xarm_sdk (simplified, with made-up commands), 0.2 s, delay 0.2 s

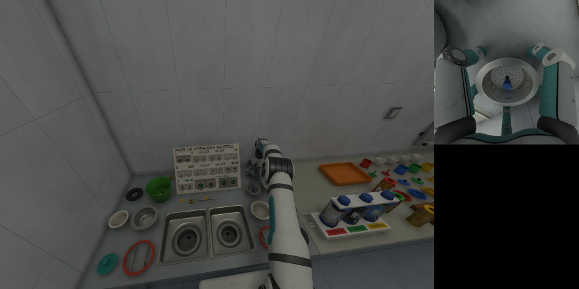R 753 -205 870, 0 0 -100, 100 -4 0, 116, tips 0 -66 146, 62 -20 147, 39 53 146, -39 53 147, -62 -20 146. Base. Camera 31 174 1649, 81 -10 -57, -13 -99 0
arm.set_servo_cartesian([753.3, -205.0, 870.3, 179.7, -0.2, 87.5])
arm.set_gripper_position(622)
arm.move_thumb(0.0, -66.3, 146.3)
arm.move_index(62.2, -20.1, 146.8)
arm.move_middle(38.7, 53.0, 146.4)
arm.move_ring(-38.5, 53.1, 146.7)
arm.move_little(-62.3, -20.1, 146.4)
base.move(0.0, 0.0, 0.0)

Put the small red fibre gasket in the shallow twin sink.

arm.set_servo_cartesian([749.5, -203.0, 903.7, 179.7, -0.2, 87.5])
arm.set_gripper_position(626)
arm.move_thumb(0.0, -66.9, 146.3)
arm.move_index(62.2, -19.9, 146.7)
arm.move_middle(38.8, 53.0, 146.4)
arm.move_ring(-38.7, 52.7, 146.6)
arm.move_little(-62.5, -20.2, 146.4)
base.move(-0.1, -0.1, 0.0)
